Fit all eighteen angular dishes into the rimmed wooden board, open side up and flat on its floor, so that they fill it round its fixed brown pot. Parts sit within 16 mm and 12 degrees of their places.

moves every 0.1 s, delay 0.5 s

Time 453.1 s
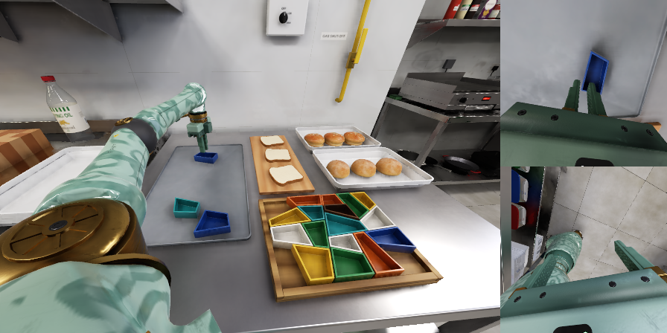C534 R599557203499600500564500423110e594518132 L451592415501600499525500597015e432545345 E550534

L499505500
L499511500500500501500
L499516500
L500518500
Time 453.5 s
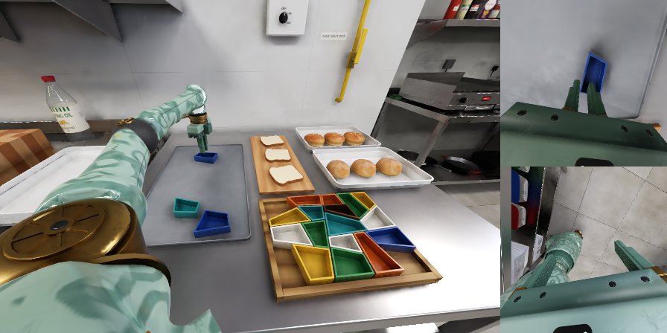C534 R599557203499600500564500423110e594518132 L451592415500600500525500597015e432545345 E550534

L499517499
L499513499
L500507500
L500504500
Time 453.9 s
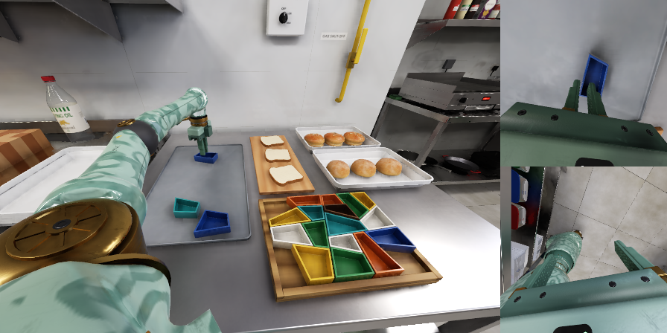C534 R599557203499600500564500423110e594518132 L450597415499600500525500597015e432546345 E550534

hold
hold
hold
L500499500500500500485
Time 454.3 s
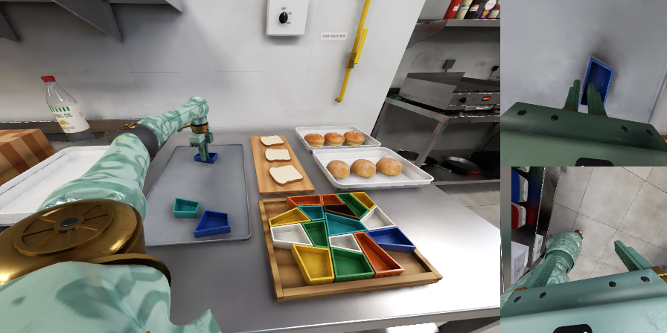C534 R599557203499600500564500423110e594518132 L450603415499600500525500597015e432548345 E550534

hold
hold
hold
L500497499
L500493499
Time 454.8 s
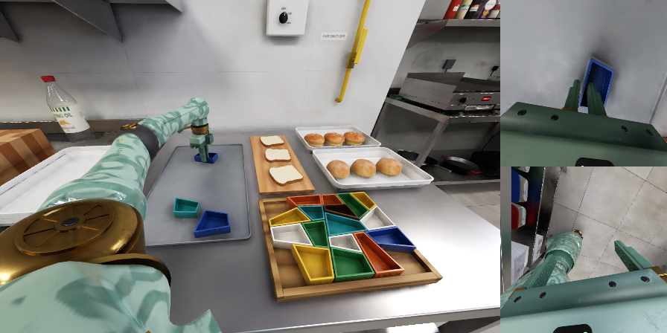C534 R599557203499600500564500423110e594518132 L450603415499600500525500597015e432548345 E550534

L499486500e500492500
L499477500
L500470499
L500469499
L500474500
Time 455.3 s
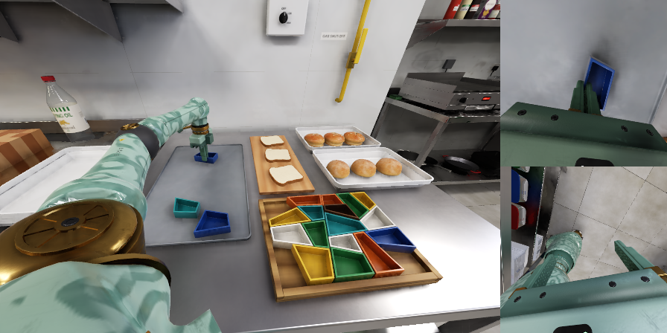C534 R599557203499600500564500423110e594518132 L450603415499600500525500597003e432548345 E550534

L500483500
L500491500
hold
hold
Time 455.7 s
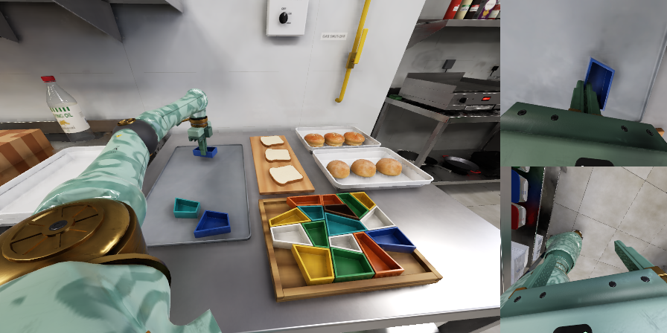C534 R599557203499600500564500423110e594518132 L450592415499600500525500597003e433543345 E550534

hold
L500499499 B499498500
B495490500
B491480500
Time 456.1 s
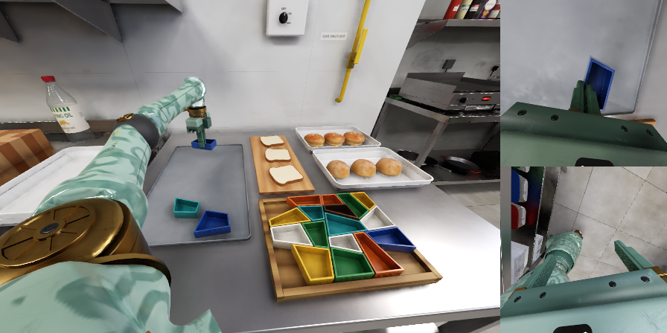C534 R599557203499600500564500423110e594518132 L450586415499600500525500597003e434542346 E550534

B486472500
B483465500
B481460500
B479457500
B480458500
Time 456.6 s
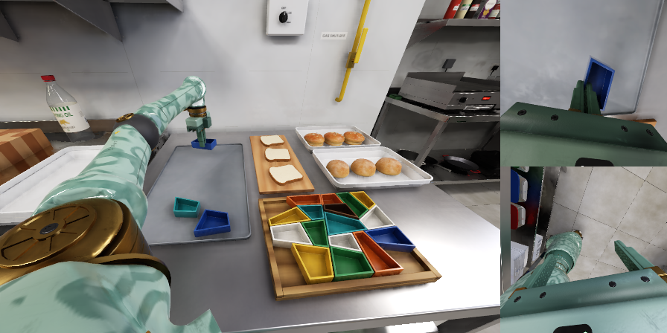C534 R599557202499600499564500423110e595518130 L450587415499600499525501597003e434542343 E550534

B482462501
B484468500
B488476500
B494486500
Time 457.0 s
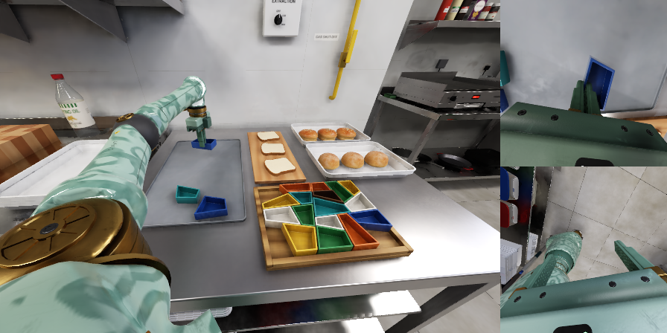C534 R599557203499600500564500423110e595518129 L450586415499600500525500597003e434542343 E550534

hold
hold
hold
hold
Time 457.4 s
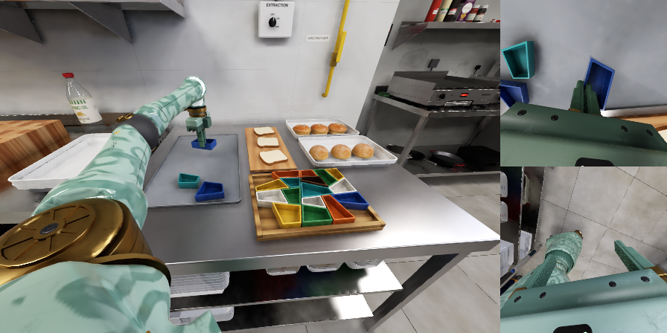C534 R599557203499600500564500423110e594518132 L450586415499600500525500597003e434542345 E550534

hold
hold
hold
hold
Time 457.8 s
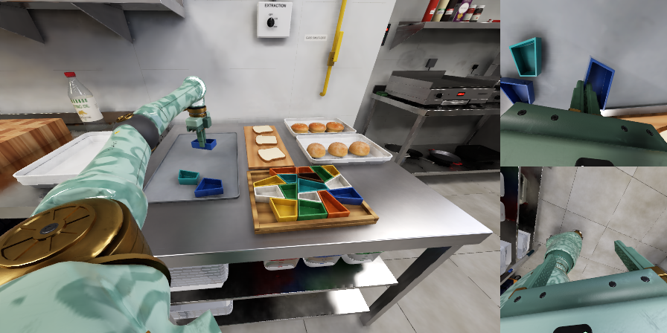C534 R599557203499600500564500423110e594518132 L450586415499600500525501597003e434542345 E550534

hold
L504499493500503500500
L510499485500507500500
L519499472500512500500
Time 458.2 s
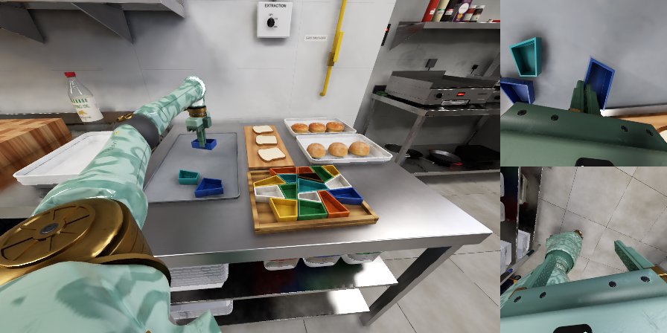C534 R599557203499600500564500423110e594518132 L450586415499600500525500597003e434542346 E550534

L529499460500517499500
L535499451499521499500
L537499446498524500500
L538499445499524500500
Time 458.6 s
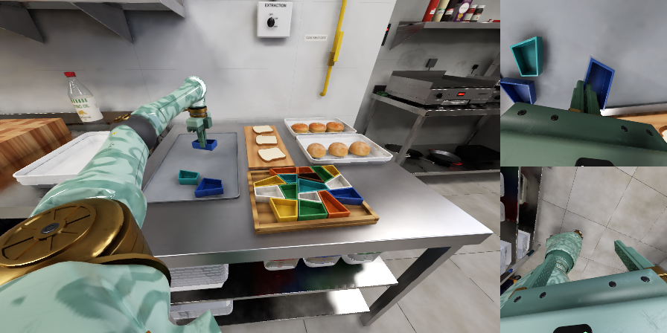C534 R599557203499600500564500423110e594518132 L452586412499600500530500595003e430543344 E550534

L538499445499524499500
L538500445498524499500
L538500446498524500500
L539499446499525500500
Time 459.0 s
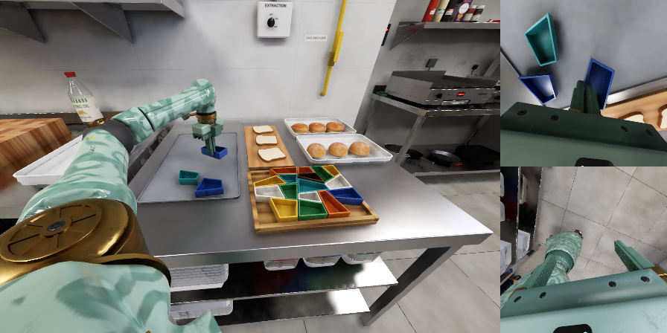C534 R599557203499600500564500423110e594518132 L467586393499600501557500582003e419543339 E550534

L539499446499525500500
L538500446499524500500e522500512
L536500448499523499500e529498513
L531499457499519499500
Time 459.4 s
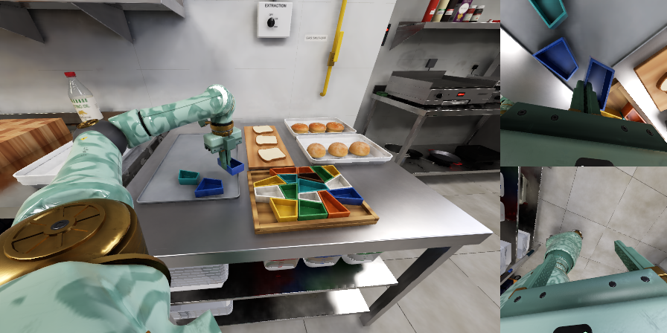C534 R599557203499600500564500423110e594518132 L483586370500600501582500557003e419543339 E550534

L523501468499515500500
L513502480500509500500
L505503491500504499500
L502502497
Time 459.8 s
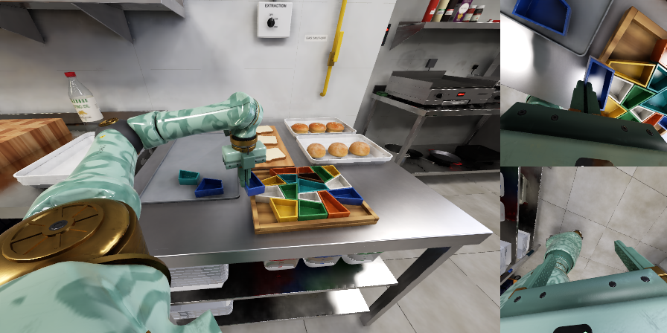C534 R599557203499600500564500423110e594518132 L500586347500600501597500524003e428543344 E550534

hold
hold
hold
hold
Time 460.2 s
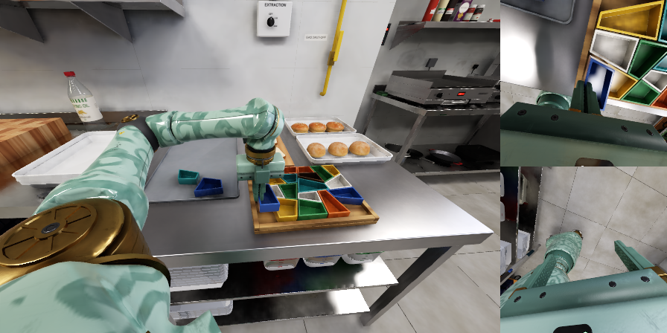C534 R599557203499600500564500423110e594518132 L506587338500600500600500510003e435543346 E550534

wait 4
L499500500
L499502500
L499504499
L499505499
L499504499
L498504499
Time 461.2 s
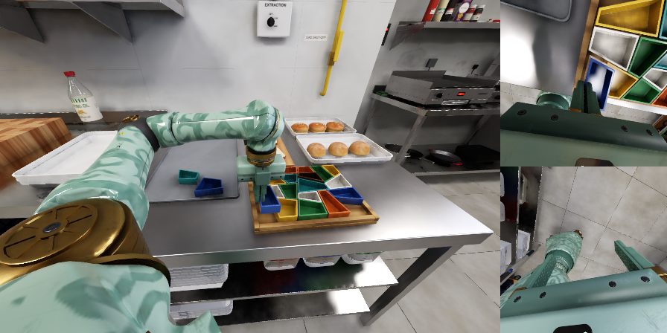C534 R599557203499600500564500423110e594518132 L506587337500600500600500510003e435543346 E550534

L498504499
L499504499
L499504499
L499504499
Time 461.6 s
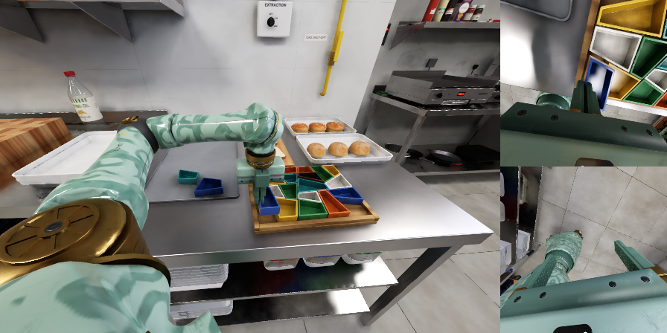C534 R599557203499600500564500423110e594518132 L506589337500600500600500510003e434544346 E550534

L500504500
L500504501
L501504501
L501504502500500499500
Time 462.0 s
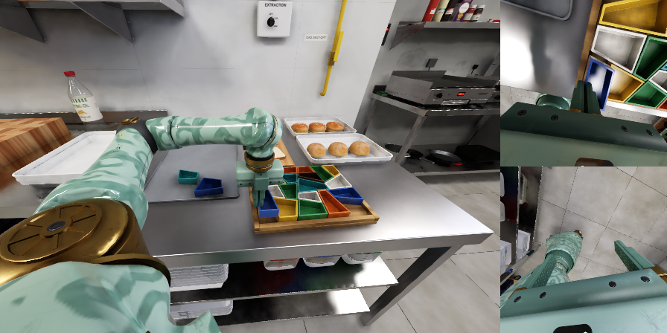C534 R599557203499600500564500423110e594518132 L506591337500600500600500510003e434545346 E550534

L501504502
L501504501
L501504500
L500504500
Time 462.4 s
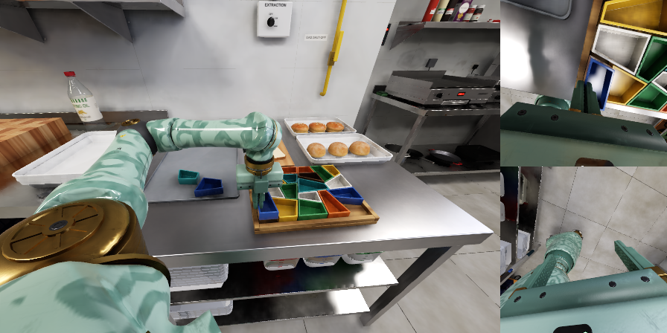C534 R599557203499600500564500423110e594518132 L506593337500600500600500510003e434546346 E550534

L500504500
L499504500
L499504499
L499504499
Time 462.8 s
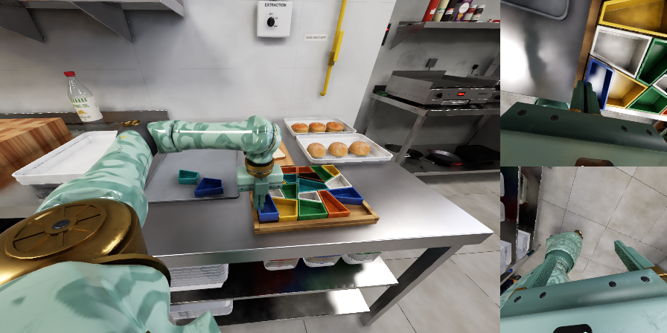C534 R599557203499600500564500423110e594518132 L506596338501600500600499510003e434546346 E550534

L500504499
L500504499
L499503500
hold
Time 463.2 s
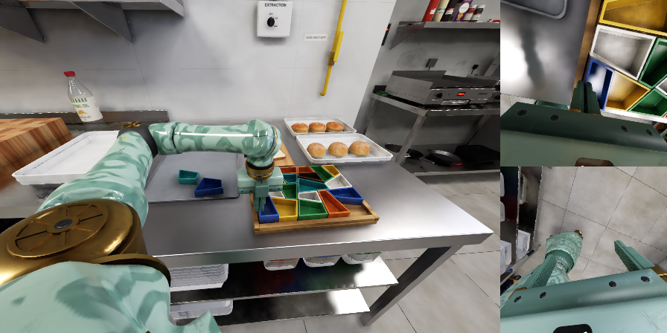C534 R599557203499600500564500423110e594518132 L506598338501600500600499510003e434547346 E550534

hold
hold
L500500500500500500500
hold
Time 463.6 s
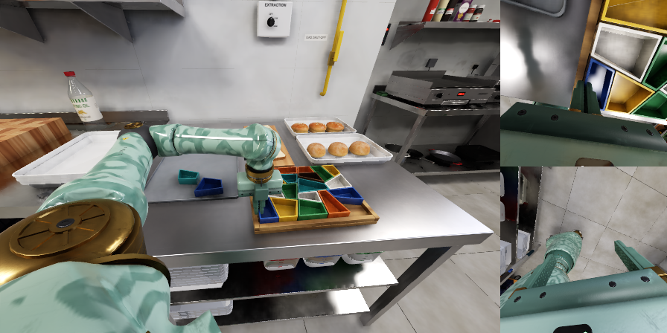C534 R599557203499600500564500423110e594518132 L506600338501600501600499510003e433548346 E550534

hold
hold
L500499500
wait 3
L499500499500500500510
L499500499500500500508
hold
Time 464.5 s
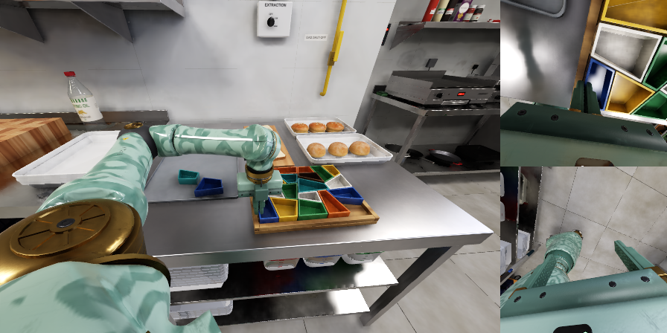C534 R599557203499600500564500423110e594518132 L506599338501600501600499509003e434548346 E550534

hold
L500498500
L500494500
L498488502499498500500
L491480508499492500500
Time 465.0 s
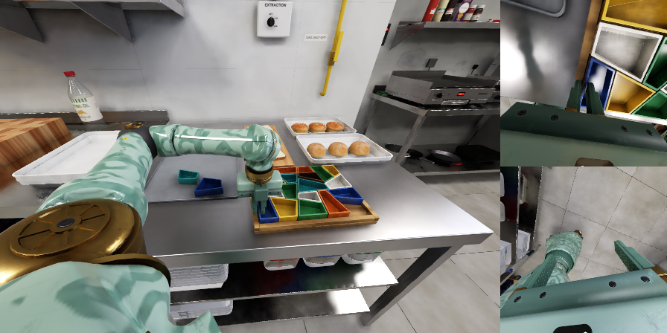C534 R599557203499600500564500423110e594518132 L506600338501600501600499509011e433548346 E550534

L482477517500484501504
L470484528500473501500
L461494537500464500500
L455498542500460500500
L453499544500458501500
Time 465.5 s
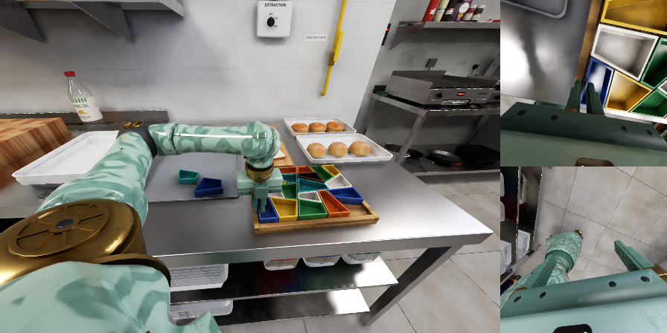C534 R599557203499600500564500423110e594518132 L505596339501600500599499512011e432546345 E550534

L453500545500458501500
L455500543500460501500
L462501536500466501500
L472503527501475501500
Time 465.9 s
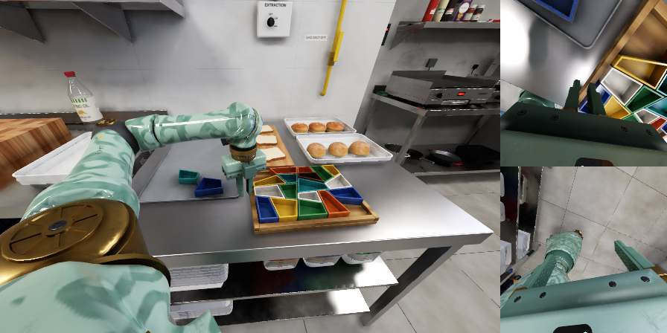C534 R599557203499600500564500423110e594518132 L491590352501600500584499554015e418543338 E550534

L484506516501486500500
L494508506501494500500
L498505502
hold
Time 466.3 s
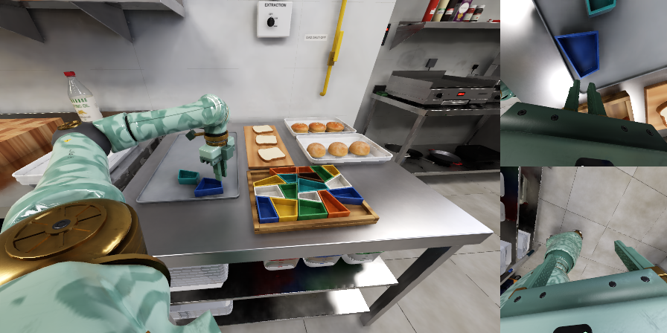C534 R599557203499600500564500423110e594518132 L471590371500600499538501592015e410542332 E550534

L500500500500500500500
hold
hold
hold
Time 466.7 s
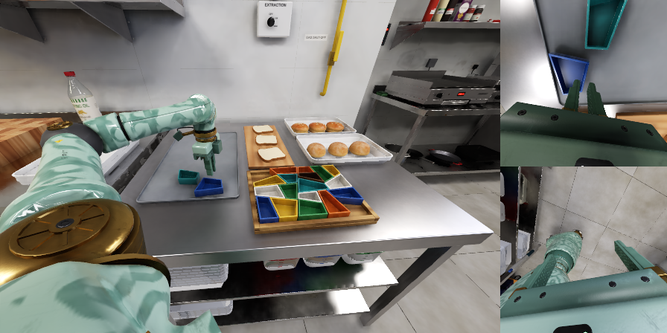C534 R599557203499600500564500423110e594518132 L465593377500600500520500598015e409542332 E550534

L500500499
L500504499
L500509500
L500513500500500501500
L500515499
L500514499
L500512500
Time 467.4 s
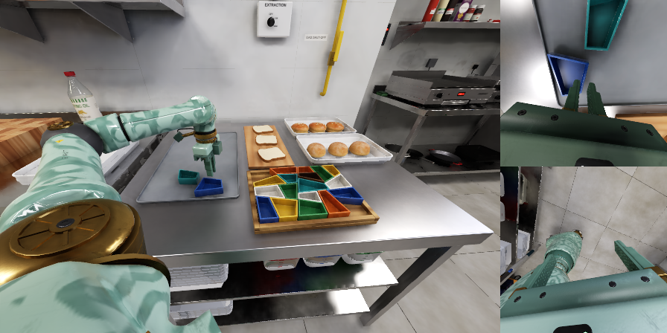C534 R599557203499600500564500423110e594518132 L466593377500600500519500598015e409542332 E550534

L500507500
L500503500
hold
L500500500500500500485
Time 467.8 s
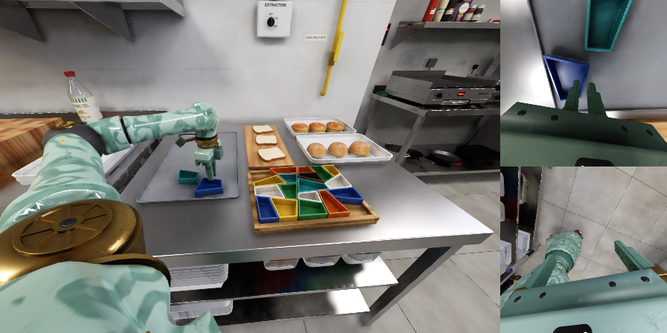C534 R599557203499600500564500423110e594518132 L466600377499600500519500598015e409542332 E550534

hold
hold
hold
L500499499
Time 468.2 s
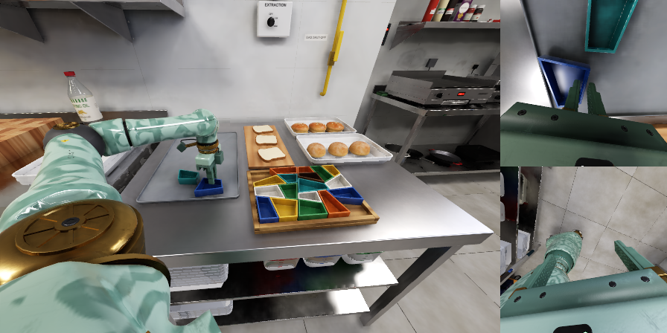C534 R599557203499600500564500423110e594518132 L466602377499600500520500598015e409542332 E550534

L500494499
L500487500
L503476501500499500500
L508467502500498500500
L521468505500496500500
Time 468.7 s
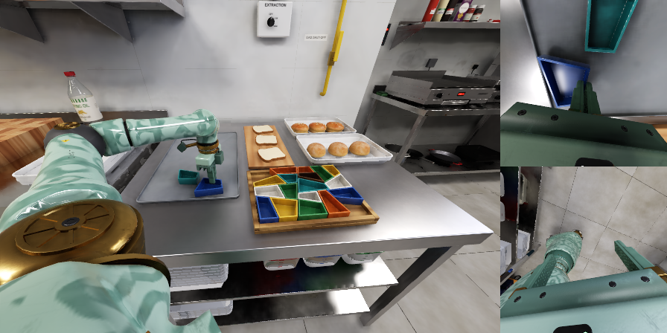C534 R599557203499600500564500423110e594518132 L466602377499600500520500598003e409542332 E550534

L534475509500494500500
L548485512499491500500e542504527
R500500500 L557494514500489500500e549502526
L560497515501489500500
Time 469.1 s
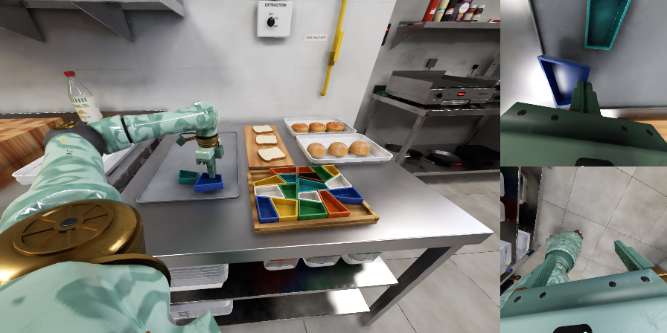C534 R599557203499600500564500423110e594518132 L467593377499600500518500598003e410542333 E550534

L557499514501490499500
L547500512501491499500
L535501509501493499500
L520503505
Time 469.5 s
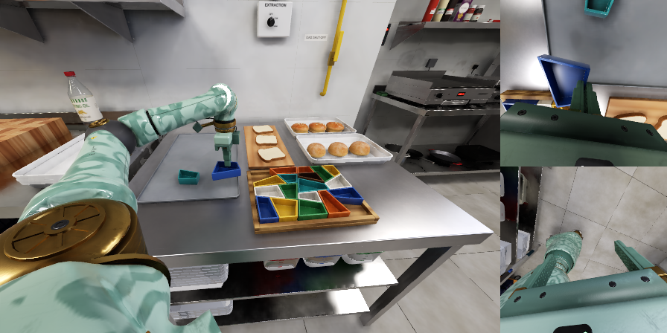C534 R599557203499600500564500423110e594518132 L487586382499600499505501600003e427543343 E550534

L508504502500499500500
L501503501500499500500
L500501500
hold
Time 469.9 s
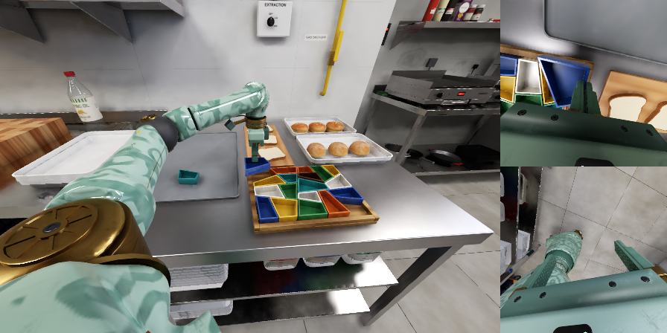C534 R599557203499600500564500423110e594518132 L507586387499600500492500600003e447544349 E550534

hold
hold
hold
hold
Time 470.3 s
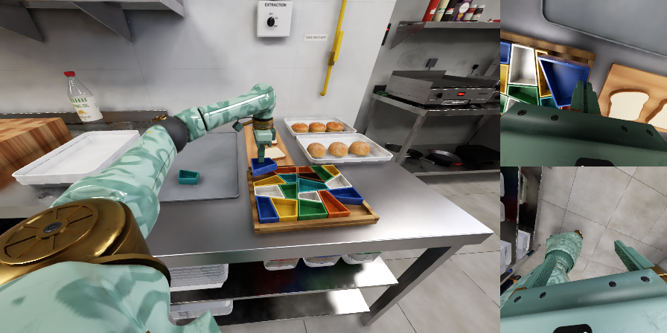C534 R599557203499600500564500423110e594518132 L510587388500600500491500600003e450544349 E550534

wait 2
L499500499
L499502499
L499504500499500500500
L498504500
L498504500499500500500
L498504500
L499504499499500501500
L499504499
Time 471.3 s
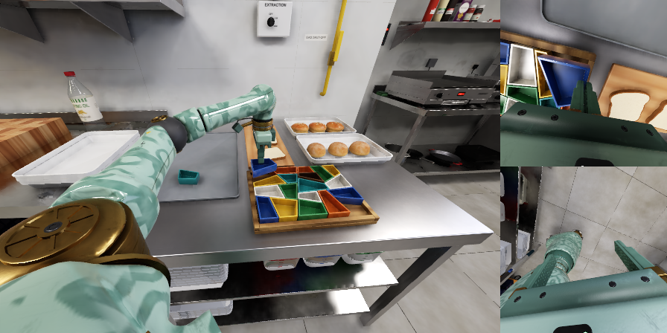C534 R599557203499600500564500423110e594518132 L510589388500600499491501600003e450545349 E550534

L500504500
L500504500
L501504499
L501504498
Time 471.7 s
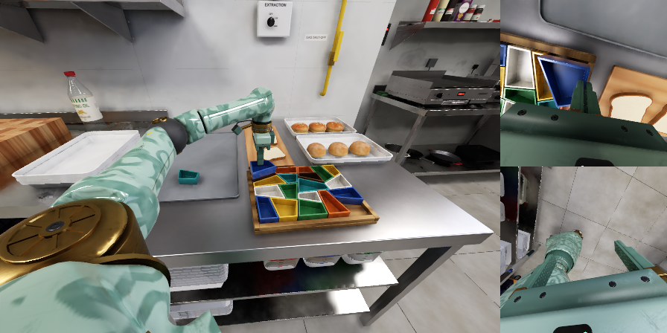C534 R599557203499600500564500423110e594518132 L509591388499600498491502600003e449545349 E550534

L502504498
L501504499
L501504499
L500504499
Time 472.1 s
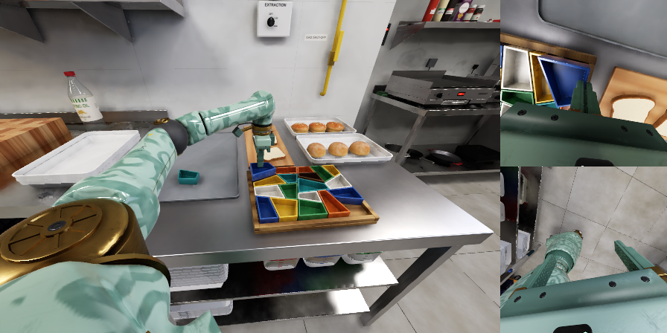C534 R599557203499600500564500423110e594518132 L509593388499600498491502600003e450546349 E550534

L500504500
L499504500
L499504499
L499504499
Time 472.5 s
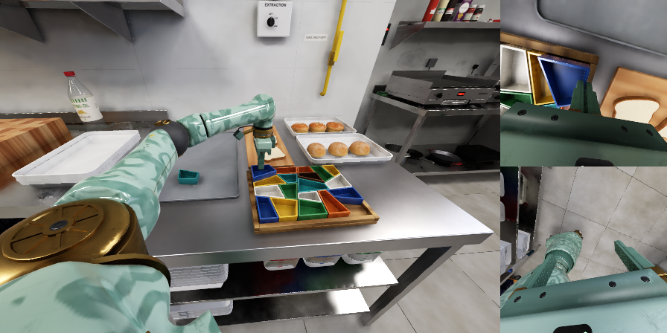C534 R599557203499600500564500423110e594518132 L510595388499600498491502600003e450547349 E550534

L500504500
L500504500
L499503500
L499501500
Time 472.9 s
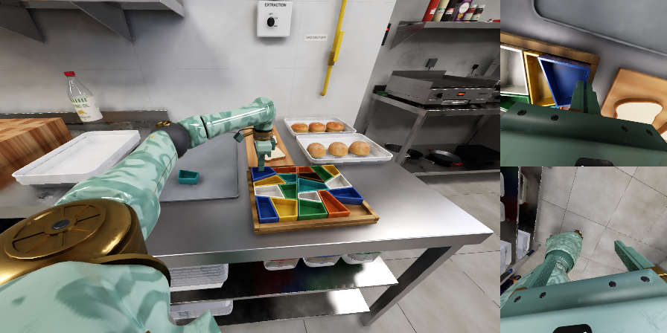C534 R599557203499600500564500423110e594518132 L510598387499600498491502600003e450548349 E550534

hold
L499501500500500500500
hold
hold
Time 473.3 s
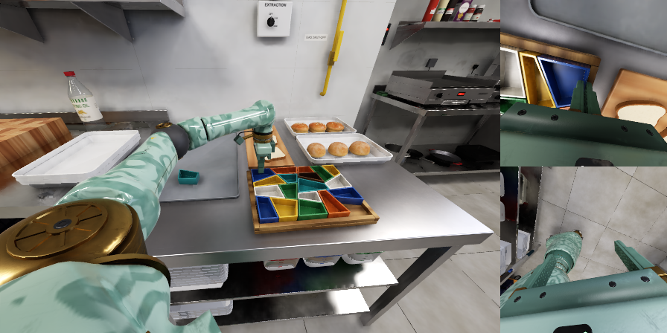C534 R599557203499600500564500423110e594518132 L510599388499600498491502600003e450549349 E550534

L500499500
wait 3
L499500499500500500510
L499500499500500500508
hold
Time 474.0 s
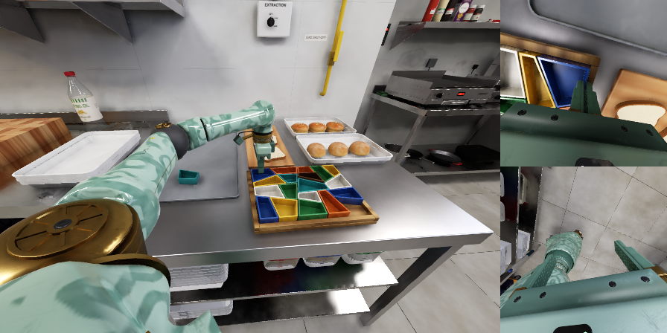C534 R599557203499600500564500423110e594518132 L510599388499600498491502600003e450549349 E550534

L500499500
L500497500
L500493500
L495487499
L486480497
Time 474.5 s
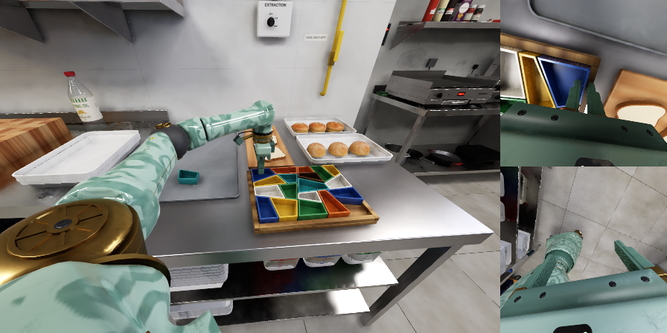C534 R599557203499600500564500423110e594518132 L510599388499600498491502600011e449549349 E550534

L474479495500501500504
L457486494500503500500
L444494492500503500500
L437499490500503500500
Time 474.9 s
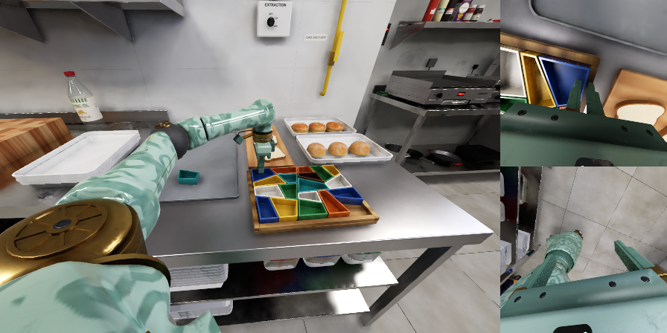C534 R599557203499600500564500423110e594518132 L510597388499600498491502600011e449548349 E550534

L435499489500504500500
L434499489500504500500
L434500490500503500500
L434500490500503500500
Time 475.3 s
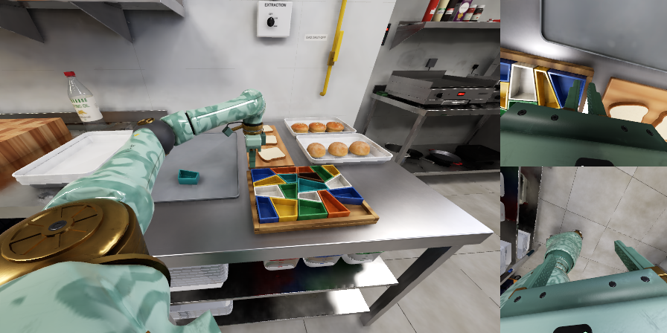C534 R599557203499600500564500423110e594518132 L495590386499600499493501600015e433545345 E550534

L439500490500503500500e464495466
L451501492500503500500
L466503495
L481505497
